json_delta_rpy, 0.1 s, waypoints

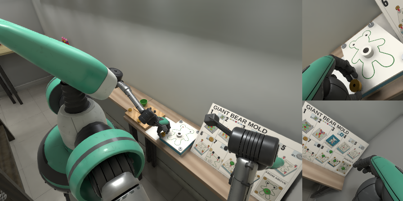R 338 -401 369, 0 0 -100, 100 0 0, 96, tips 15 -12 123, 21 106 124, 4 106 125, -13 107 122, -28 104 102. L 393 49 69, 0 -1 -100, -98 -19 0, 29, tips 15 -25 124, 24 -69 125, 6 -69 126, -10 -40 66, -22 -39 60. Base. Camera -12 -479 810, 42 68 -60, 83 -55 -3

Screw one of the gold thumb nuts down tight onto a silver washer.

{"right": {"position": {"x": -0.1, "y": -0.3, "z": 0.2}, "rotation": {"roll": 0.0, "pitch": -0.1, "yaw": 0.0}}, "left": {"position": {"x": -0.3, "y": -0.2, "z": -0.9}, "rotation": {"roll": 0.5, "pitch": 0.4, "yaw": 27.7}, "grip": 0.29, "thumb": {"thumb_x": 0.1, "thumb_y": -1.4, "thumb_z": 0.0}, "index": {"index_x": 0.0, "index_y": 1.5, "index_z": 0.0}, "middle": {"middle_x": 0.0, "middle_y": 2.0, "middle_z": -0.5}, "ring": {"ring_x": 0.0, "ring_y": 0.0, "ring_z": 0.2}, "little": {"little_x": 0.1, "little_y": 0.0, "little_z": 0.1}}, "base": {"forward": 0.1, "left": -0.2, "turn_left": 0.0}}
